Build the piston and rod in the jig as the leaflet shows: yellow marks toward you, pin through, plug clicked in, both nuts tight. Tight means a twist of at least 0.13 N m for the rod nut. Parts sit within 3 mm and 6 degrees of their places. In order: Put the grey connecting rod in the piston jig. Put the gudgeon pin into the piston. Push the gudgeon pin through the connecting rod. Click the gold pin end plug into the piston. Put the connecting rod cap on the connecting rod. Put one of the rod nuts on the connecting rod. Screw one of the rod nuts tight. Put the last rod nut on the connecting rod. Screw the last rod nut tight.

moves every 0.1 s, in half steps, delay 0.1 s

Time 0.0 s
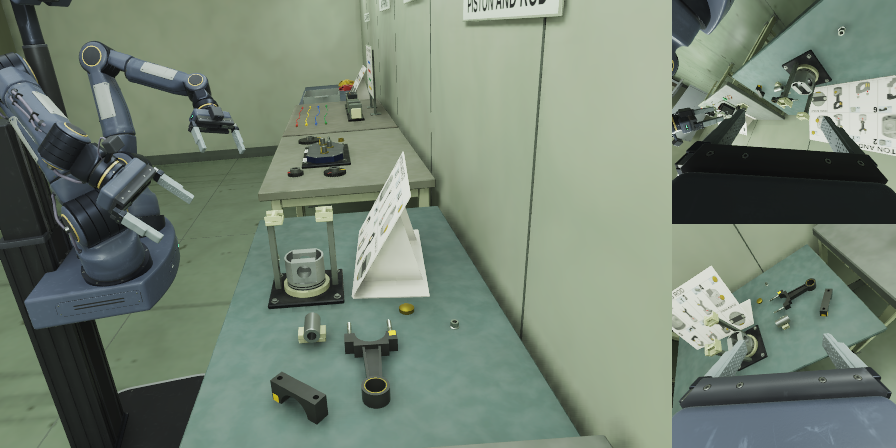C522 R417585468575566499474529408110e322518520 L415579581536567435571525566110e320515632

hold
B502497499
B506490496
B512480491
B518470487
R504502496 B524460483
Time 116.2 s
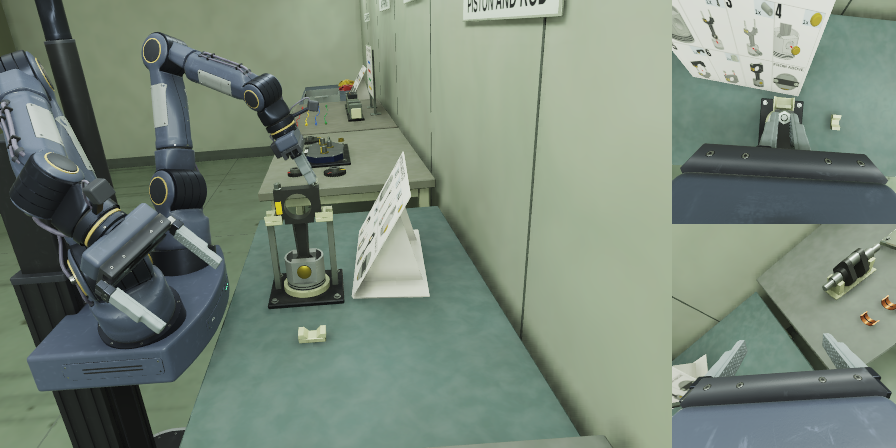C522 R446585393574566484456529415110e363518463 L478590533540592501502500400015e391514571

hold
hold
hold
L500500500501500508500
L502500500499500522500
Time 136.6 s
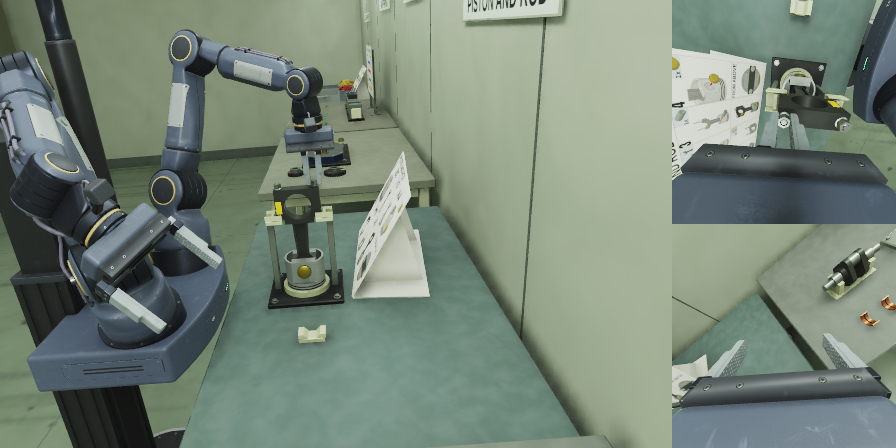C522 R446585393574566484456529415110e363518463 L478592532500600500400500505015e410514565

L498500502500610500500
L498500502502608500500
L498500502500608500500
L498500502500610500500
L498500500500606500500
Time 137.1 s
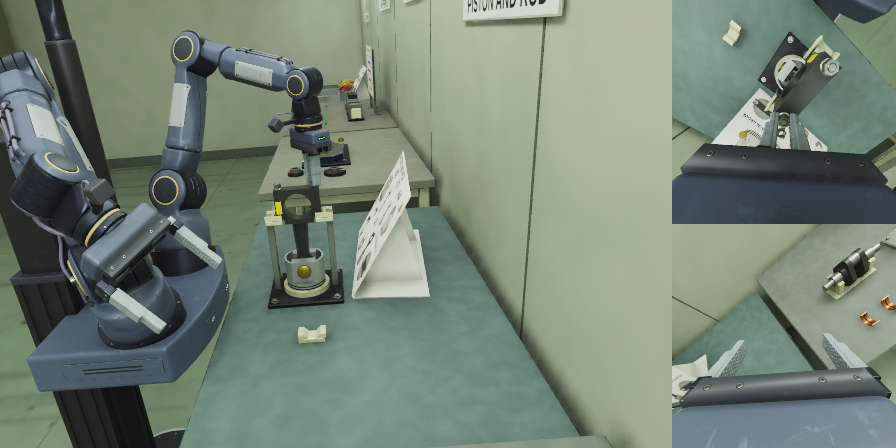C522 R446585393574566484456529415110e363518463 L478592533500600500452500588015e411515567

L498500500500584500500
L498500500500542500500
hold
hold
L498500500500500500511
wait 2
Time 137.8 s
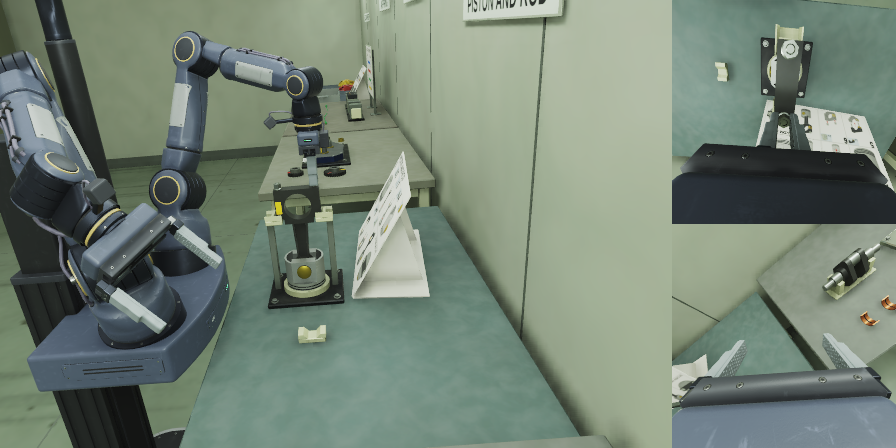C522 R446585393574566484456529415110e363518463 L478592533500600500498500600015e411515568

hold
hold
hold
L500498500500492500500
L500498500500454500500
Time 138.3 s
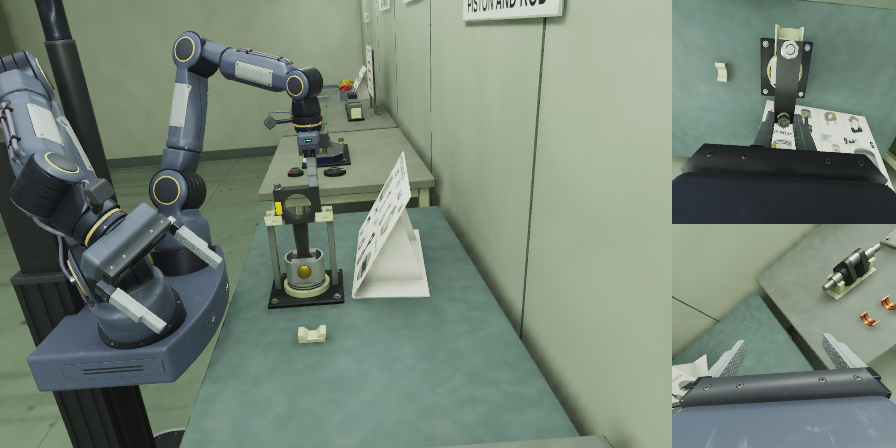C522 R446585393574566484456529415110e363518463 L478592533500600500498500600026e411515568

L498500500500416500500
L498500500500396500500
L498498500500390500500
L500498500500390500500
L498498500502392500500
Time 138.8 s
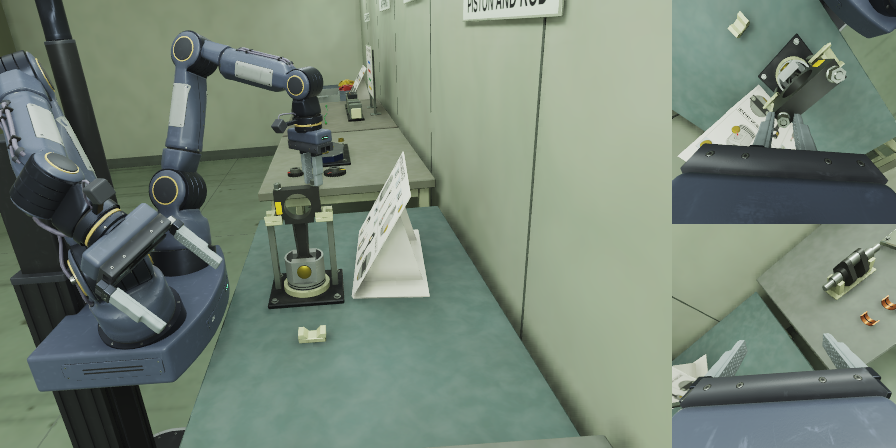C522 R446585393574566484456529415110e363518463 L478592533500600500425500566026e411515567

L498500500502394500500
L498500500500390500500
L498500500500390500500
L498498500500392500500
L500498500500390500500
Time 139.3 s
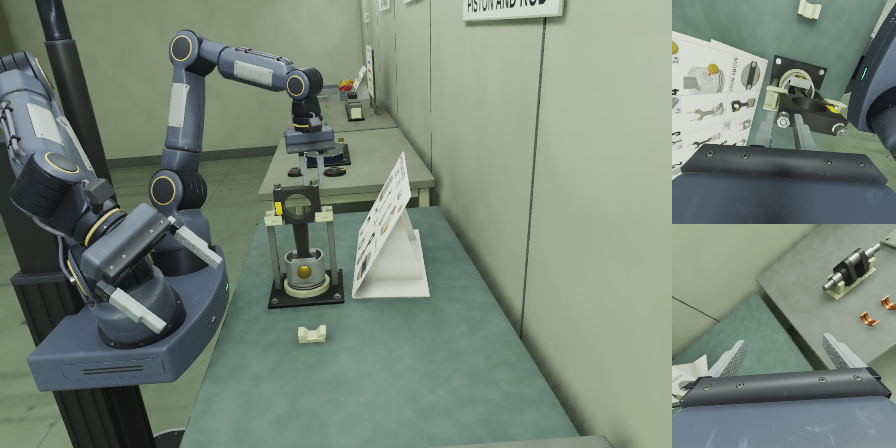C522 R446585393574566484456529415110e363518463 L478592533500600500404500472026e410514565

L500498500500392500500
L498500500500390500500
L498500500500394500500
L498500502500390500500
L498498500500392500500e496496485
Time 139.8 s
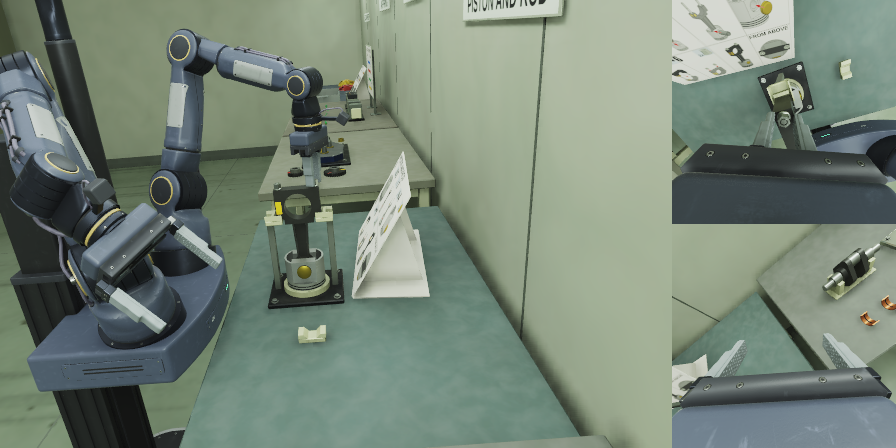C522 R446585393574566484456529415110e363518463 L478592533500600500472500404026e409513563

L498498500500394500500
L500498498500390500500
L500500500500390500500
L498500500500392500500
L498500500500392500500
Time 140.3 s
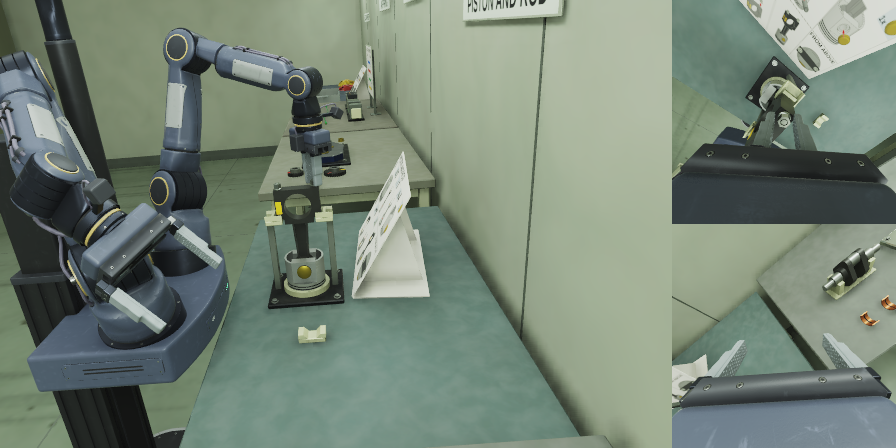C522 R446585393574566484456529415110e363518463 L478592533500600500566500425026e409512561

L498500500500392500500
L500498500500392500500
L498498500500392500500
L498498500500392500500
L498500500500400500500
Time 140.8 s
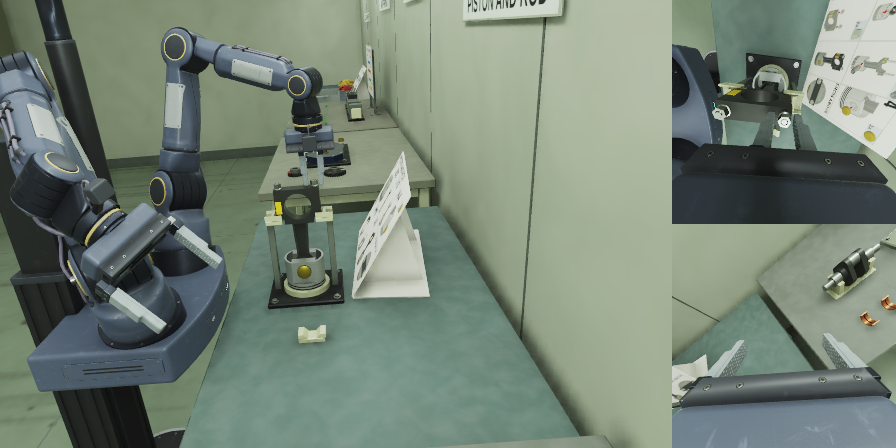C522 R446585393574566484456529415110e363518463 L478592532500600500599500515026e408512559

L500500502500434500500
hold
hold
L498498500
L498498500500500500474
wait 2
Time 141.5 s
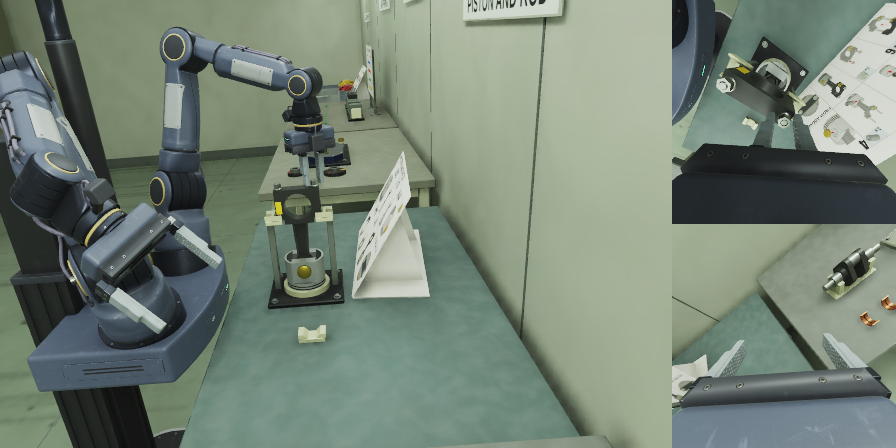C522 R446585393574566484456529415110e363518463 L478592533500600500586500552026e408512558

hold
hold
hold
L498500500500508500500
L498500500500546500500
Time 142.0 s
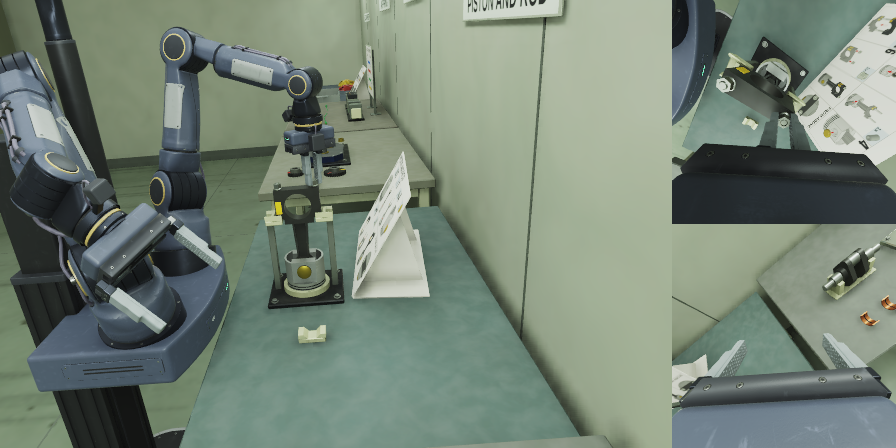C522 R446585393574566484456529415110e363518463 L478592533500600500586500551015e408512558

L498500500500584500500
L498500500500604500500
L498500500500608500500
L498500500500610500500
L498500500500608500500
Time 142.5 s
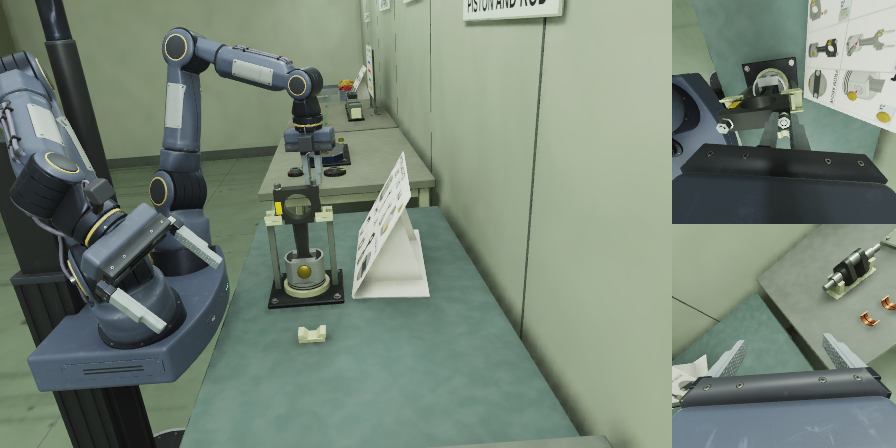C522 R446585393574566484456529415110e363518463 L479592533500600500596500472015e408512559

L498500500500608500500
L496500500500608500500
L496500500500610500500
L496500500500610500500
L496500500500608500500
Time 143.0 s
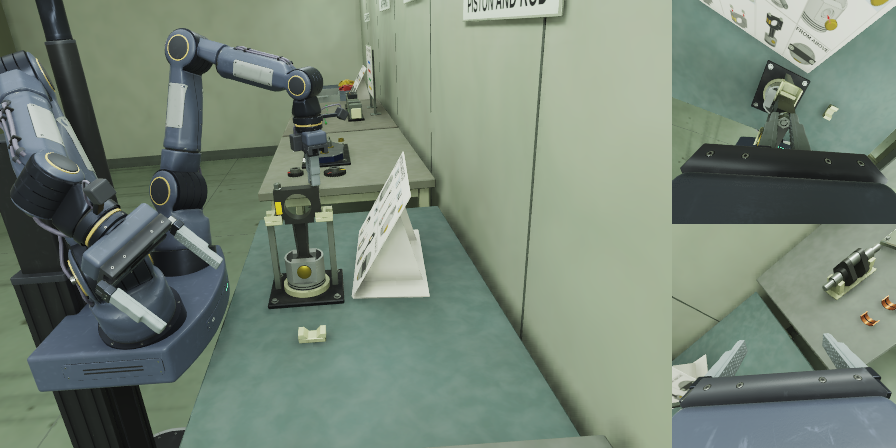C522 R446585393574566484456529415110e363518463 L479592533500600500527500404015e409513562

L496500500500608500500
L496500500500610500500
L496500502500608500500
L496500502500608500500
L496500502500610500500
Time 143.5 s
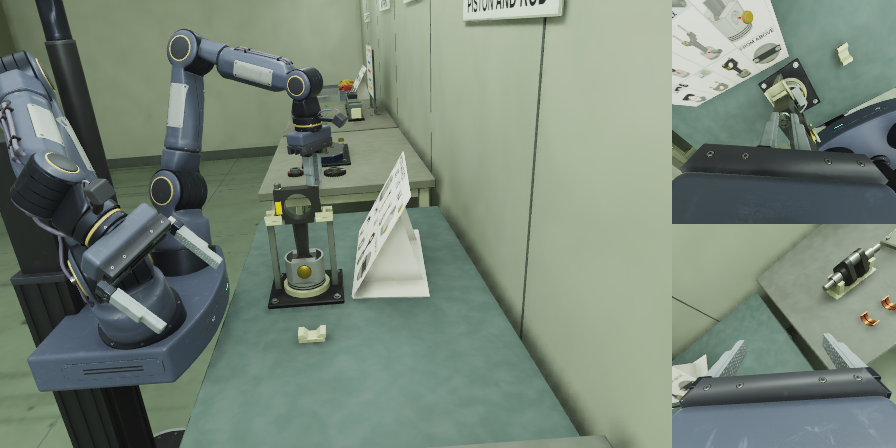C522 R446585393574566484456529415110e363518463 L479592532500600500434500425015e409513563

L496500502500608500500
L498500502500610500500
L498500502500610500500
L498500502500608500500
L498500502500608500500
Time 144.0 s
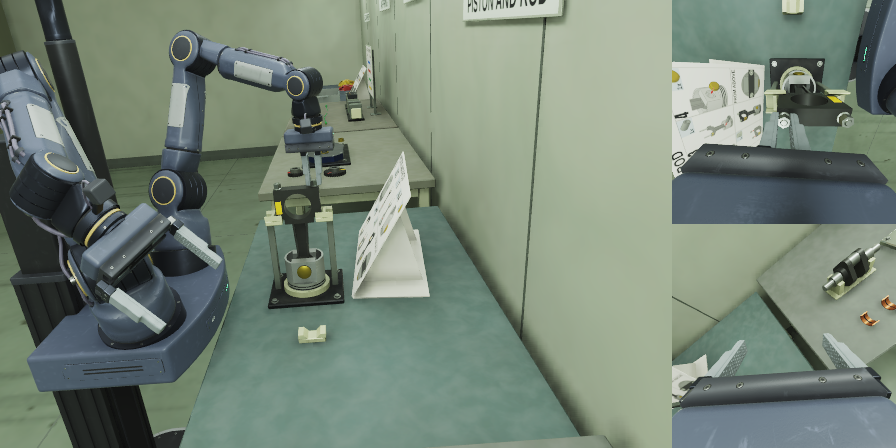C522 R446585393574566484456529415110e363518463 L478592532500600500401500516015e410514565

L498500502500608500500
L498500502500608500500
L498500502500610500500
L498500502500610500500
L498500502500602500500
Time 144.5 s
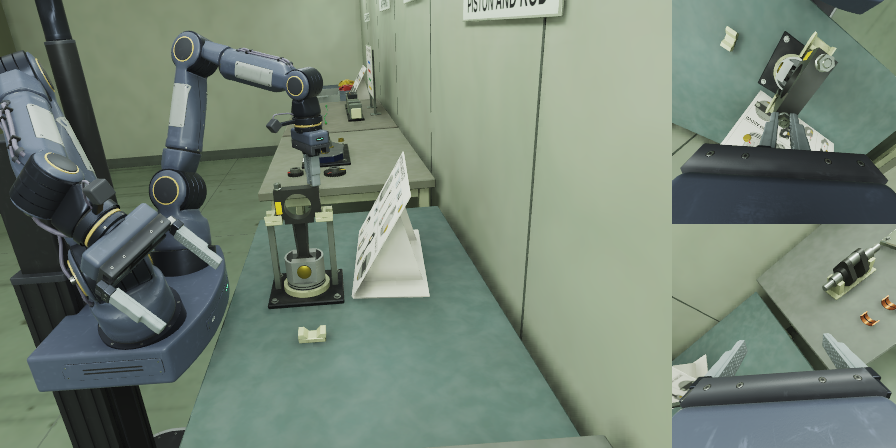C522 R446585393574566484456529415110e363518463 L478592532500600500460500592015e411515567

L498500500500566500500
L498500500500524500500
hold
hold
L500500500500500500511
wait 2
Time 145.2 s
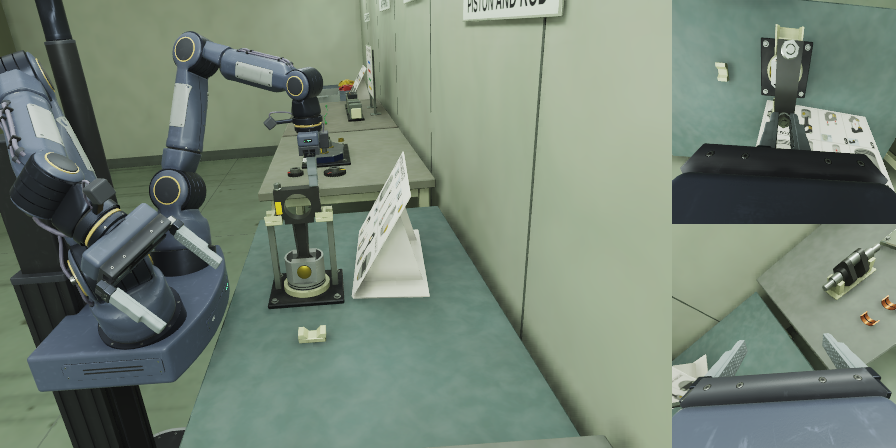C522 R446585393574566484456529415110e363518463 L478592533500600500498500600015e411515568

hold
hold
L498498500
L498498500500492500500
L498498500500454500500
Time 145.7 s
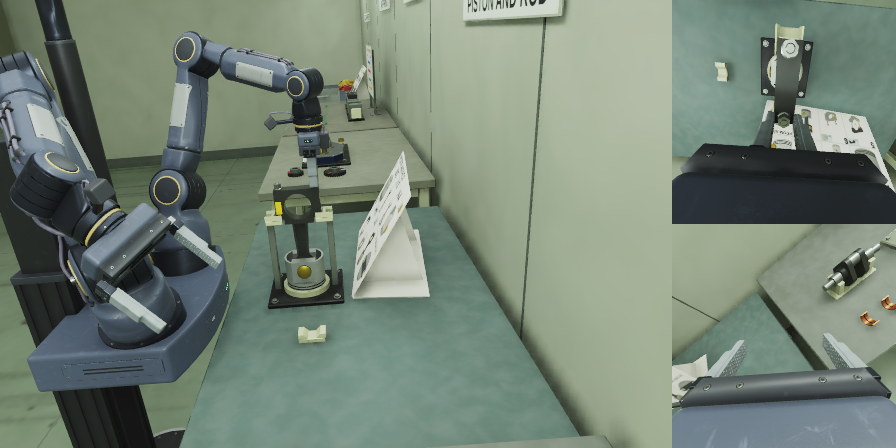C522 R446585393574566484456529415110e363518463 L478593533500600500498500600026e411515568

L498498500500414500500
L498498500500396500500
L498500500502394500500
L498500500502392500500
L498500500500392500500
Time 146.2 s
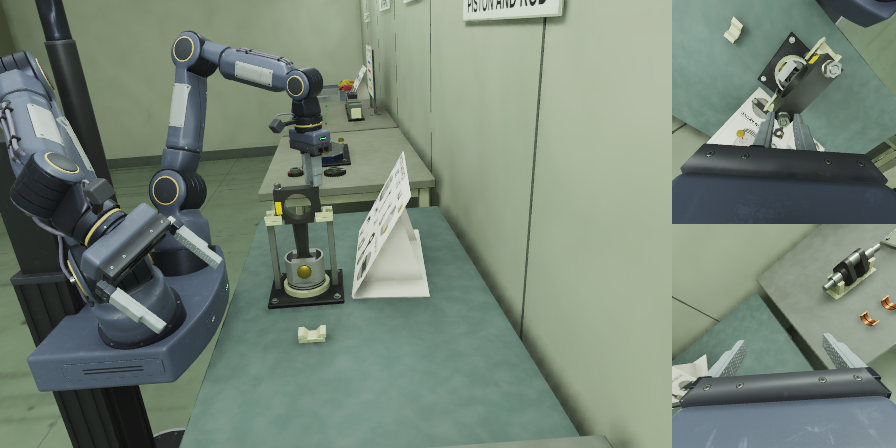C522 R446585393574566484456529415110e363518463 L478592533500600500433500574026e411515567

L500498500500390500500
L500498500500392500500
L498500500500392500500e495494487
L498500500500390500500
L498498500500392500500
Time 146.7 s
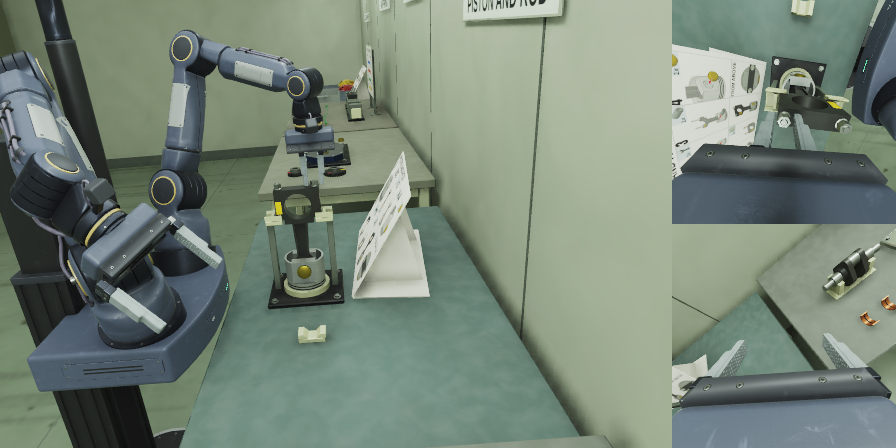C522 R446585393574566484456529415110e363518463 L478593533500600500402500483026e410514565

L498498500500390500500
L498500500500390500500
L498500500502390500500
L500500500502390500500
L500498500500392500500
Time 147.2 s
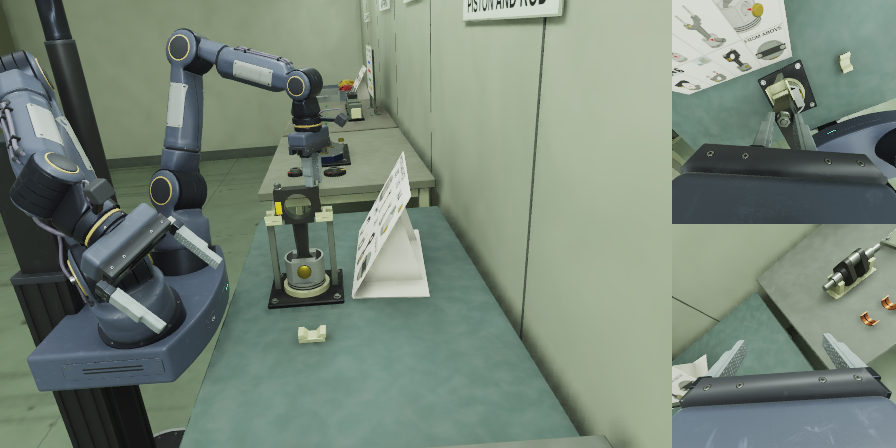C522 R446585393574566484456529415110e363518463 L478593533500600500462500407026e409513563

L498498500500392500500
L498498500500392500500
L498500500500390498500
L500500500500392498500
L498498500500392500500
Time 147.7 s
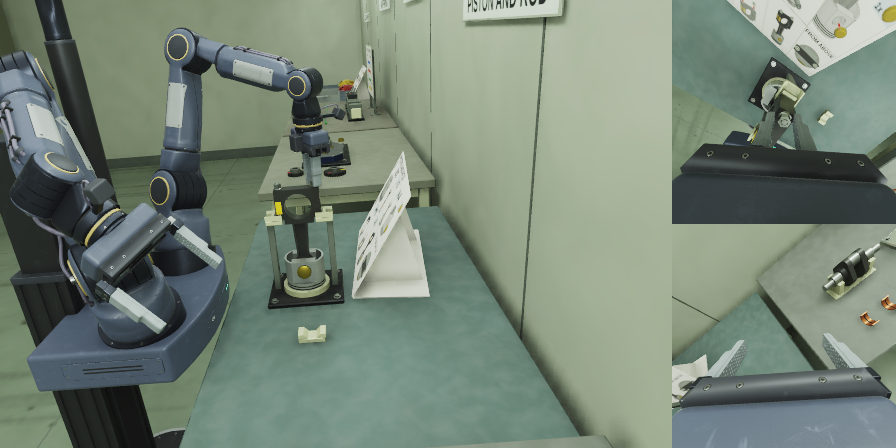C522 R446585393574566484456529415110e363518463 L478593533500600500558500419026e409512561

L498498500500394500500
L498500500500392500500
L500500500500390500500
L500500500500390500500
L498498500500398498500
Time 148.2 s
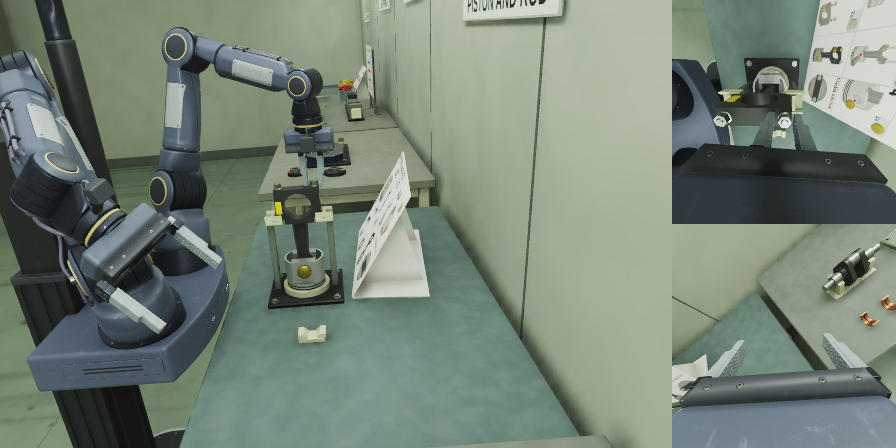C522 R446585393574566484456529415110e363518463 L478593533499600500600500505026e408512559

L498498500500436498500
L498498502500476500500
hold
L498500500
L498500500500500500474
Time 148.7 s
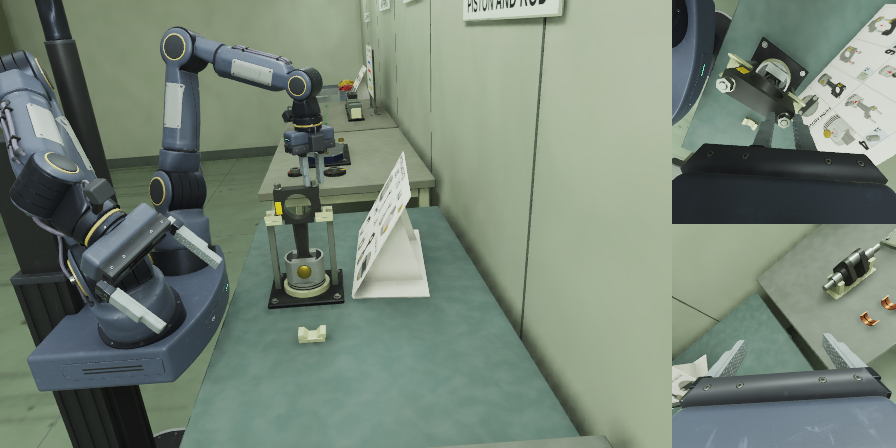C522 R446585393574566484456529415110e363518463 L478592533500600500586500552026e408512558

hold
hold
hold
hold
hold
L498498500500508500500
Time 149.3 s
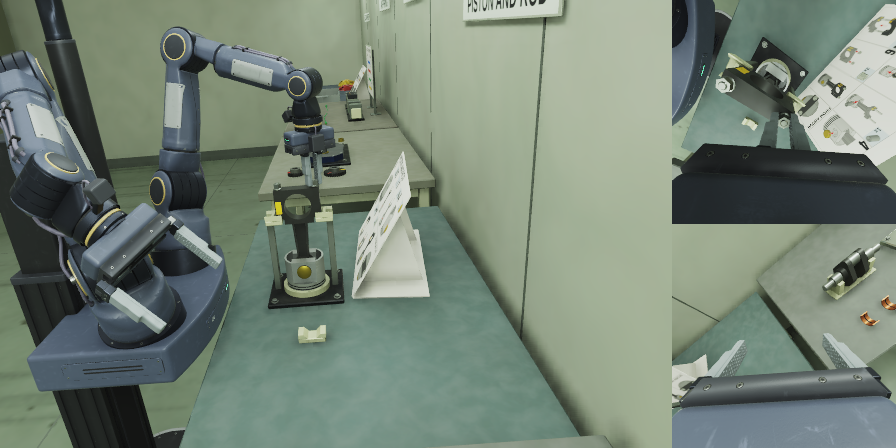C522 R446585393574566484456529415110e363518463 L478593533500600500586500552015e408512558

L498498500500544500500
L498500500500580500500
L498500500500600500500
L498500498500602500500
L498500498500602500500
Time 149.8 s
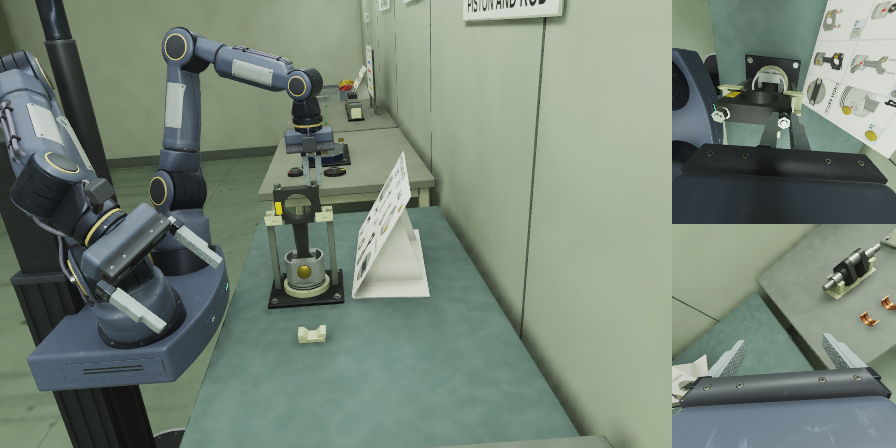C522 R446585393574566484456529415110e363518463 L478593533500600500600500495015e408512559

L498500500500602500500
L496500500500606500500
L496500500500606500500
L496500500500602502500
L496500500500604502500
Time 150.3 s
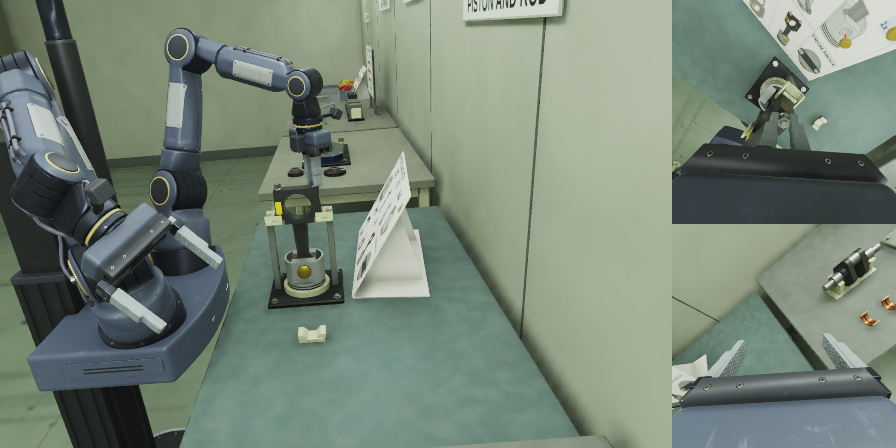C522 R446585393574566484456529415110e363518463 L479593533500600500553500415015e409513561

L496500500500606502500
L496500500500606502500
L496500500500604500500
L496500502500604500500
L496500502500606502500
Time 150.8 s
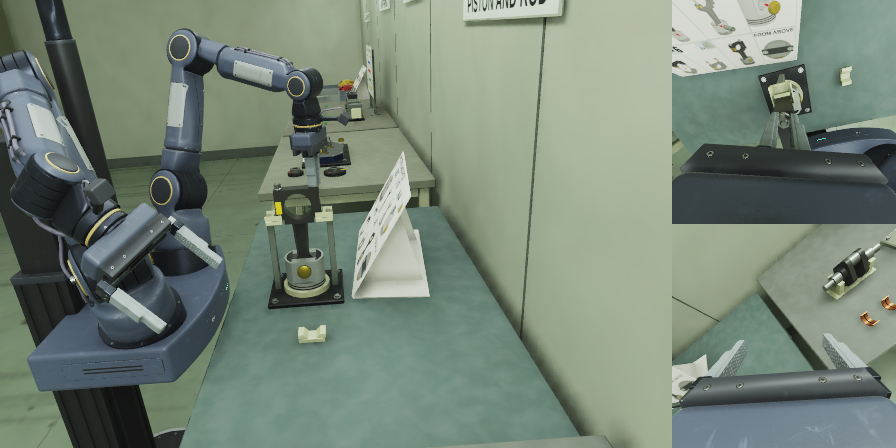C522 R446585393574566484456529415110e363518463 L479593532500600500461500408015e409513563

L496500502500602500500
L496500502500604500500
L496500502502602500500
L496500502502604500500
L498500502500604500500
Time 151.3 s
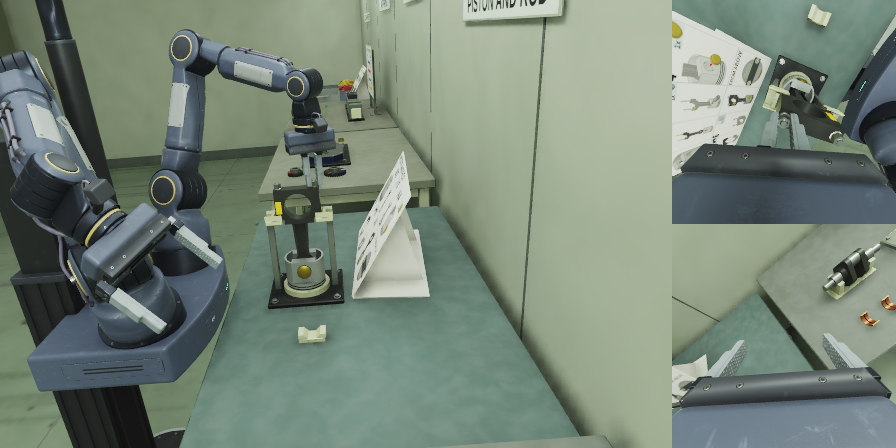C522 R446585393574566484456529415110e363518463 L479593532500600500402500479015e410514565

L498500502500604500500
L498500502500602500500
L498500502500580500500
L498498502502556500500
L498500502500536500500
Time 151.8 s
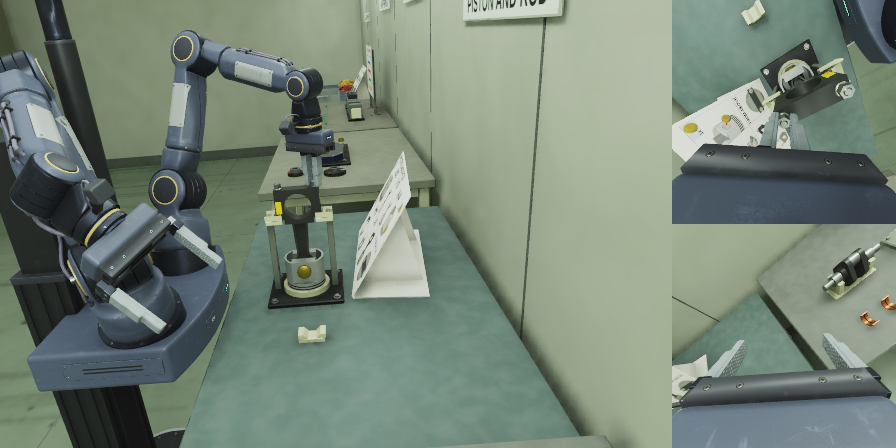C522 R446585393574566484456529415110e363518463 L478593532500600500419500559015e411514567

L500500502500526500500
hold
L500500502500506500500
hold
hold
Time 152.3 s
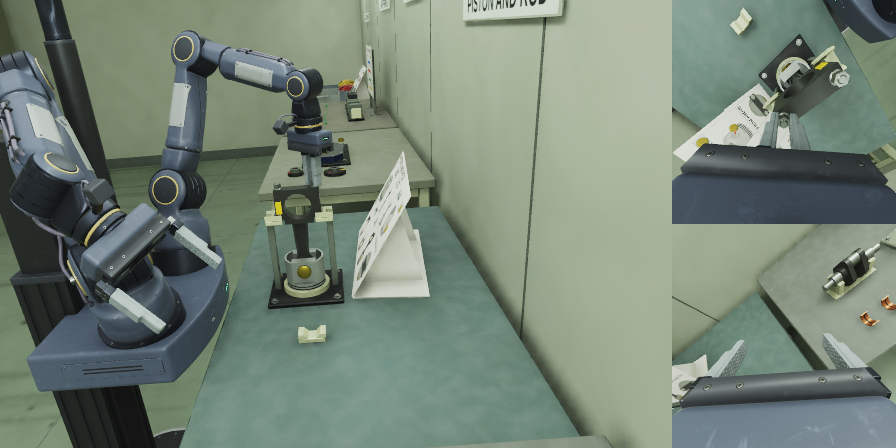C522 R446585393574566484456529415110e363518463 L478593532500600500429500570015e411515567

L500500502500502500511
hold
hold
hold
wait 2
L498472500500500500534
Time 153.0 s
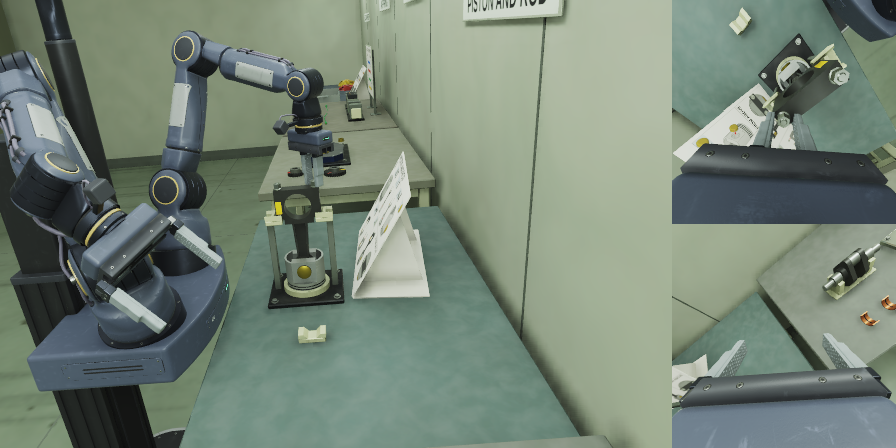C522 R446585393574566484456529415110e363518463 L478593533500600500429500571026e411515567

L498446500502500498500
L497424506503500494500
L496422520505500491500
L488448553508498487500
L482484583508500487500
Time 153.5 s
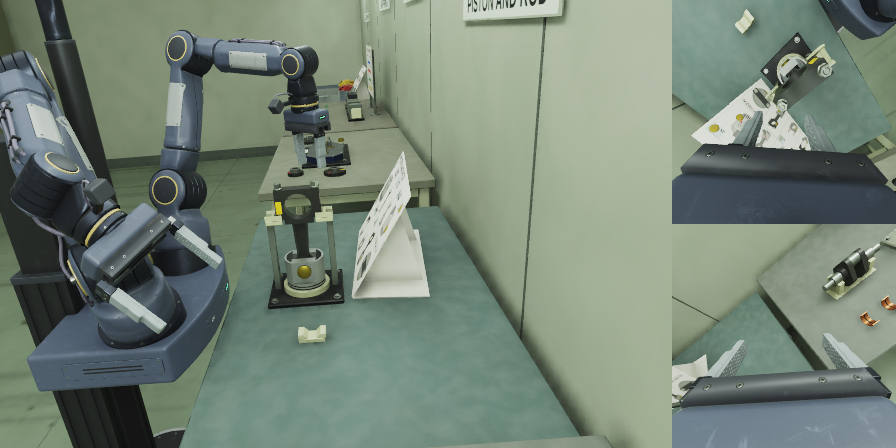C522 R446585393574566484456529415110e363518463 L478579534503600502430501571060e406514568

L477510598508500487500
L477520598508500485500
L477526596510500485500
L479528594510500487500
L480528590508500487500
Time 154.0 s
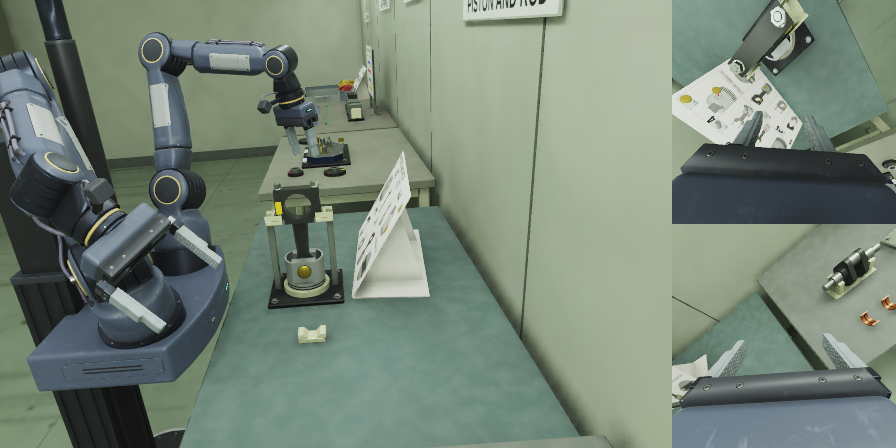C522 R446585393574566484456529415110e363518463 L473581559517598509430506571060e388514571

L479528594508500485500
L480526584508500487500e456508501
L484522571507500491500
L491512543505500494500
hold
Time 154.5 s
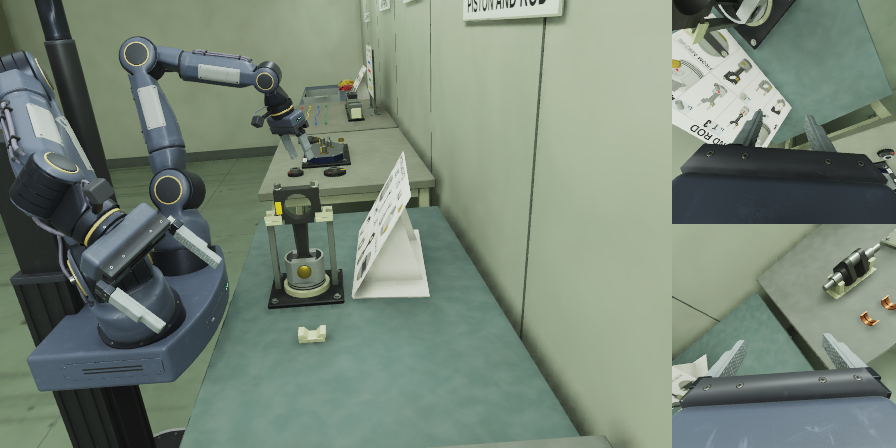C522 R446585393574566484456529415110e363518463 L468588582528595515431509572060e376515571

hold
hold
hold
hold
L500500498
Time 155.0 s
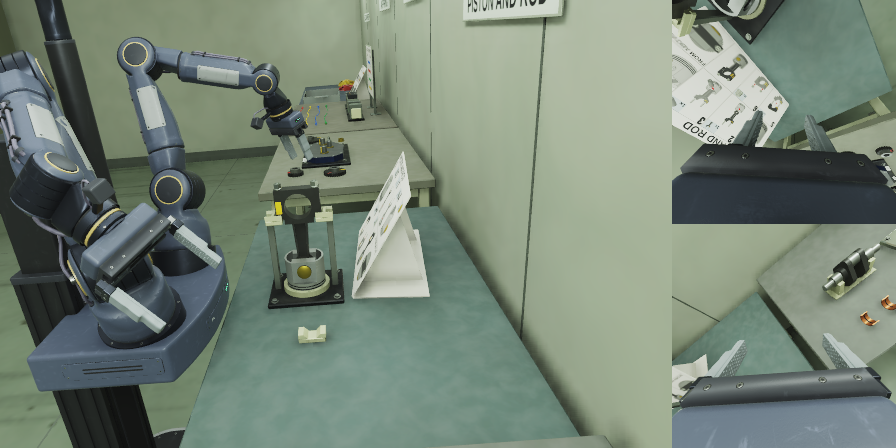C522 R446585393574566484456529415110e363518463 L468589584529594516431509572060e375516571

hold
hold
hold
hold
hold
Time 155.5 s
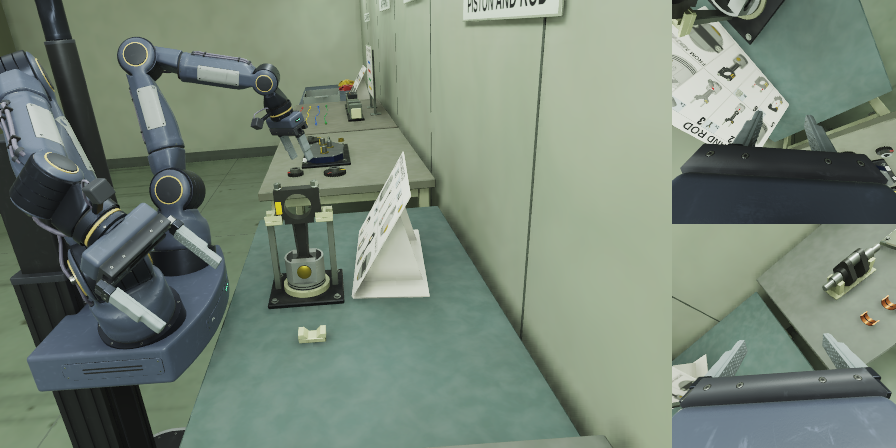C522 R446585393574566484456529415110e363518463 L468589584529594516431509572060e375516571

done
